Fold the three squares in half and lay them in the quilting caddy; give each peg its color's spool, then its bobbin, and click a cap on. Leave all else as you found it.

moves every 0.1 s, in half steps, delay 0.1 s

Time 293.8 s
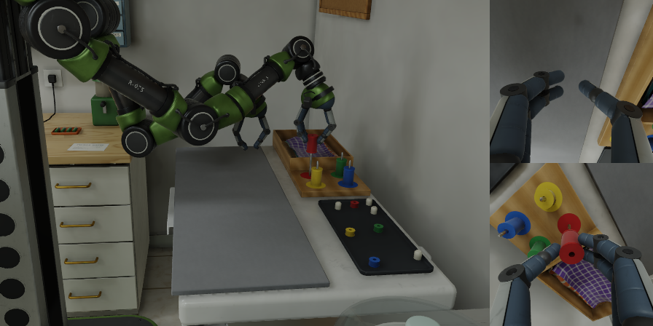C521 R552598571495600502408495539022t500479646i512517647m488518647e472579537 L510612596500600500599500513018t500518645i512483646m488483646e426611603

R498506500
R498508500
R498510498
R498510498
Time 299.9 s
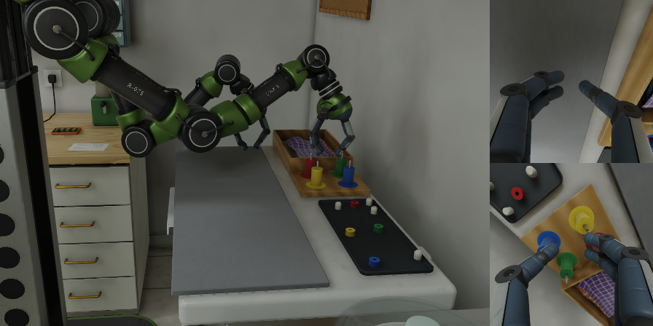C521 R563601553497600501408497539032t500475645i512524647m488524647e475580528 L510612596500600500599500513018t500518645i512483646m488483646e426611603

R549520405m500499500
R545538414498500496500t500504499i500496499m500496499
R540554422t500501500i500499500m500499500
R531566438i500499500
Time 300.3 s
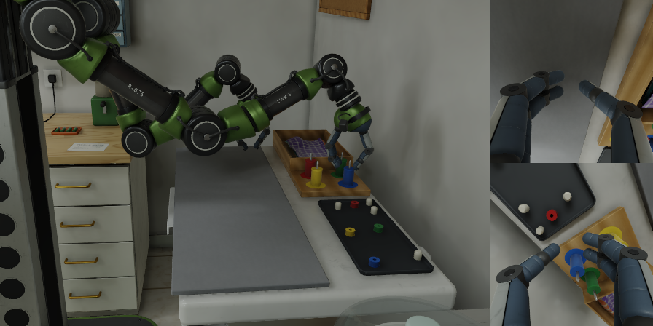C521 R571605537498600500408498539028t500477645i512522647m488522646e479580521 L510612596500600500599500513018t500518645i512483646m488483646e426611603

R523566453500500496500
R514560469
R507552482
R503538490
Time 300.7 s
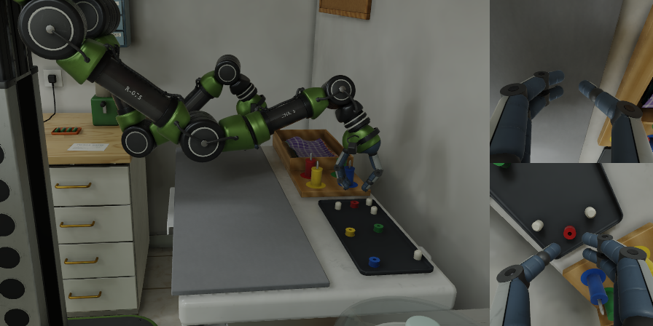C521 R576616530499600500408499539028t500477645i512522647m488522647e478582516 L510612596500600500599500513018t500518645i512483646m488483646e426611603

R500524496
hold
R498504500
hold
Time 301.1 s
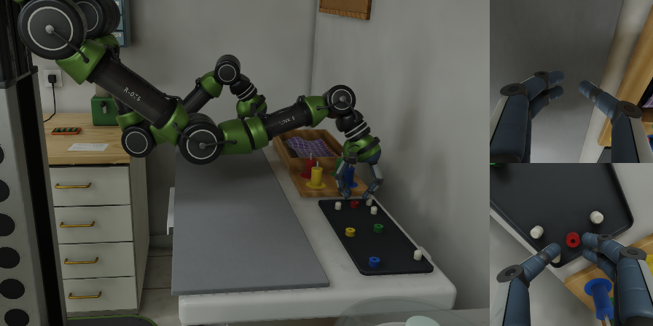C521 R576621529500600500408500539028t500477645i512522647m488522647e478583515 L510612596500600500599500513018t500518645i512483646m488483646e426611603

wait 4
R498498502
hold
hold
hold
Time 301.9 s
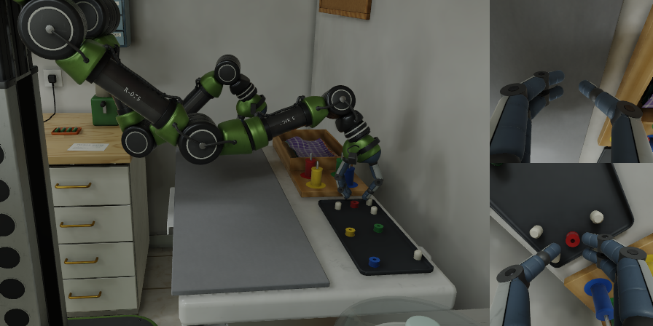C521 R576621529500600500408500539028t500477645i512522647m488522647e478583515 L510612596500600500599500513018t500518645i512483646m488483646e426611603

R496504500
R494510500498500500500
R494516500
R496518500
R498518500
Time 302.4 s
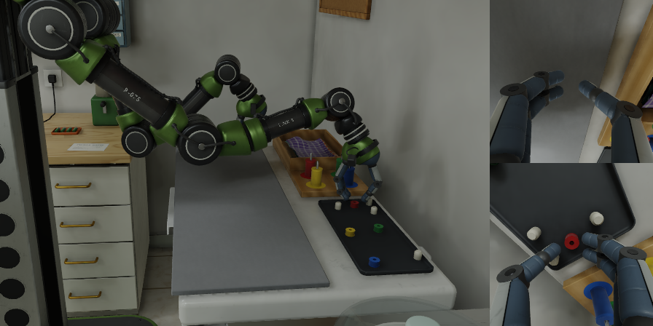C521 R576623529500600500408500539028t500477645i512522647m488522647e477583515 L510612596500600500599500513018t500518645i512483646m488483646e426611603

R498516500
R498512500
R498508500
hold
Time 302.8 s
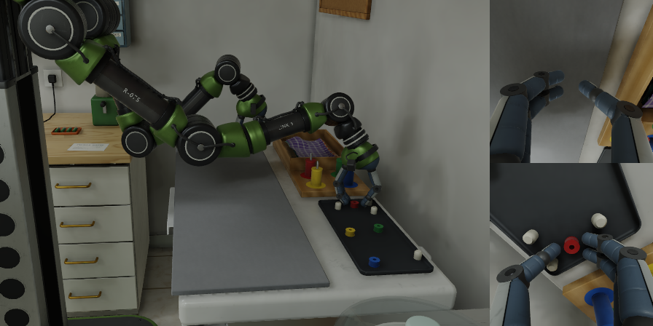C521 R576626529500600500408500539028t500477645i512522647m488522647e477584515 L510612596500600500599500513018t500518645i512483646m488483646e426611603

hold
hold
Rt500505500i500495500m500495500
hold
Rt500505500i500495500m500494500
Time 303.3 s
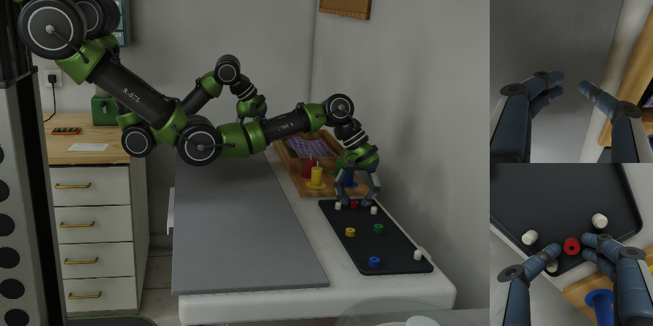C521 R576626529500600500408500539024t500479645i512520647m488520647e477584515 L510612596500600500599500513018t500518645i512483646m488483646e426611603

Rt500505500i500495500m500494500
Rt500505500i500495500m500494500
Rt500505500i500495500m500494500
Rt500499500i500499500m500494500
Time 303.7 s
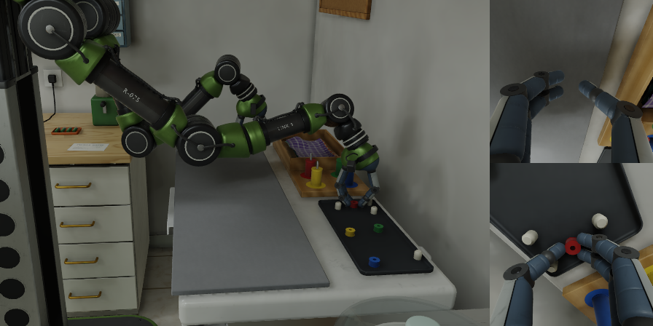C521 R576626529500600500408500539013t500484646i512515647m488513647e477584515 L510612596500600500599500513018t500518645i512483646m488483646e426611603

Rt500503499i500497499m500497499
Rt500507497i500495497m500496497
Rt500509496i500494497m500496497
Rt500507497i500496498m500497498
Ri500495499
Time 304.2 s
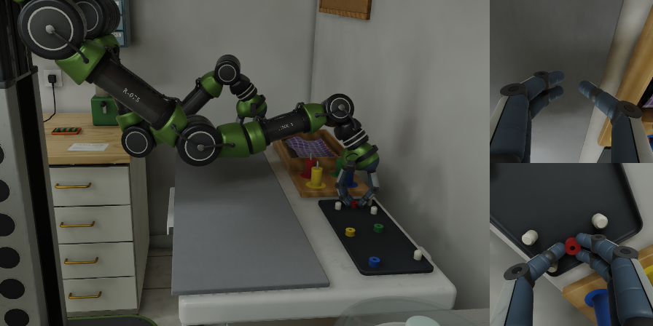C521 R576626529500600500408500539012t500485645i512515646m488512646e477584515 L510612596500600500599500513018t500518645i512483646m488483646e426611603

Ri500494498
Rm500495498
hold
hold
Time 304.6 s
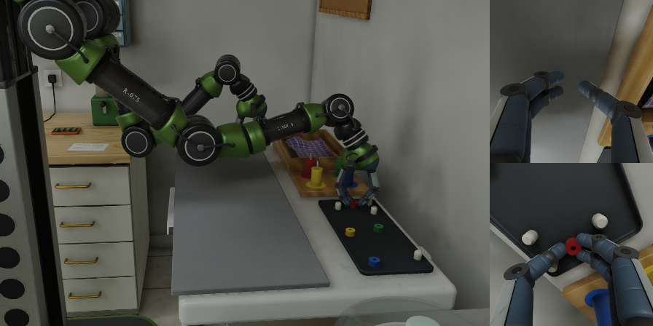C521 R576626529500600500408500539011t500486645i512515647m488513646e477584515 L510612596500600500599500513018t500518645i512483646m488483646e426611603

R498496500t500506498
R498492500i500493498
R498486500
R498480500
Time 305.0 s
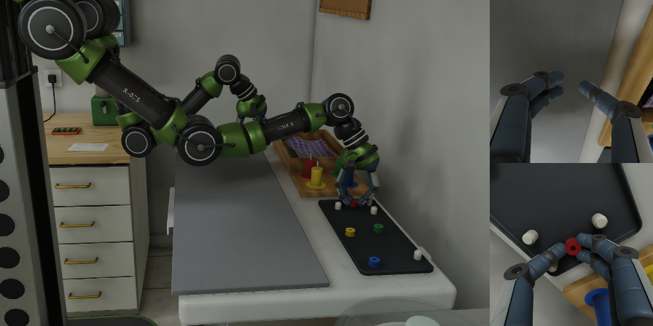C521 R576625529500600500408500539011t500485645i512515647m488513646e477584515 L510612596500600500599500513018t500518645i512483646m488483646e426611603

R498474500t500507498
R496472500
R496474500m500495498
R498478500
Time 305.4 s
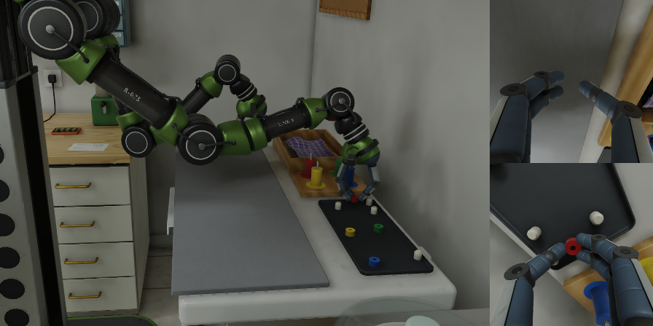C521 R576622529500600500408500539011t500485645i512515647m488513646e477583515 L510612596500600500599500513018t500518645i512483646m488483646e426611603

R498484500t500507497i500492497m500494498
hold
hold
hold
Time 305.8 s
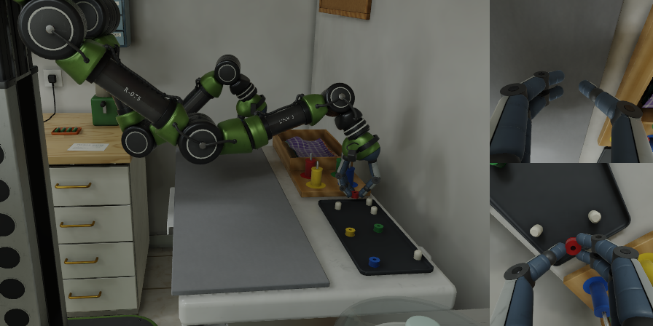C521 R576619529500600500408500539011t500486645i512515647m488513646e478583516 L510612596500600500599500513018t500518645i512483646m488483646e426611603

R498486500
R498472500
R496452504
R491440512
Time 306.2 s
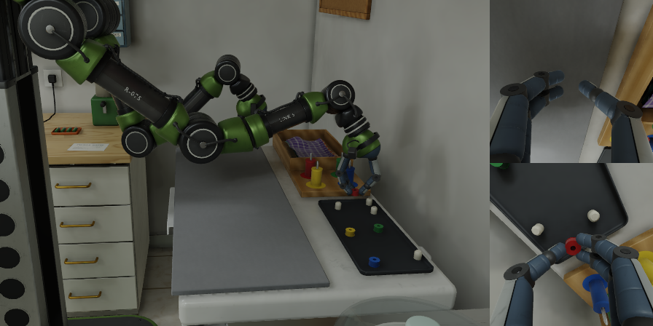C521 R576617529500600499408500539011t500486645i512515647m488512646e478583516 L510612596500600500599500513018t500518645i512483646m488483646e426611603

R485434525498500502500
R476436541
R467442562
R456448580498500502500
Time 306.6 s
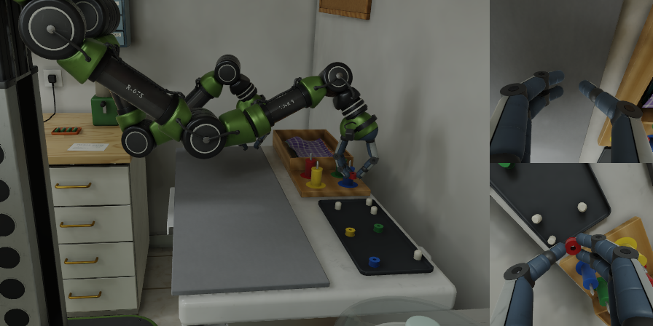C521 R573607534499600499408500539011t500485645i512515647m488512646e479580518 L510612596500600500599500513018t500518645i512483646m488483646e426611603

R451452590
R449456593498500502500
R449464593
R449472591498500504500
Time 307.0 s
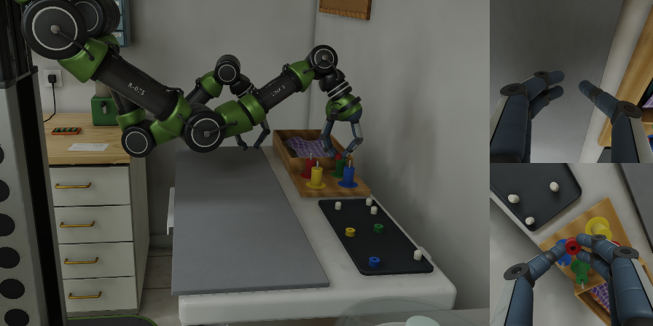C521 R566599549499600498408500539011t500485645i512515647m488512646e477579525 L510612596500600500599500513018t500518645i512483646m488483646e426611603

R449486589
R451496588
R456506578500498502500
R464510564500498502500
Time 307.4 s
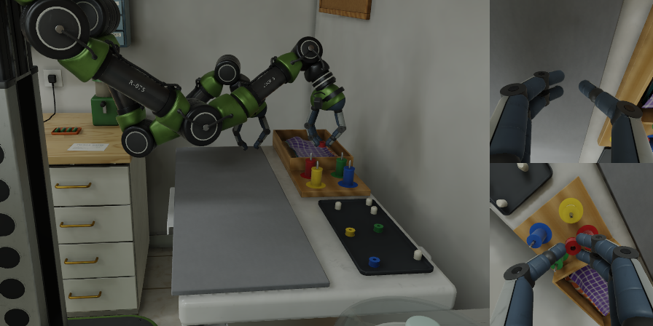C521 R557597564497600497408499539011t500485645i512515647m488512646e475578533 L510612596500600500599500513018t500518645i512483646m488483646e426611603

R474520545
R480526531500500502500
R487528515
R494522508
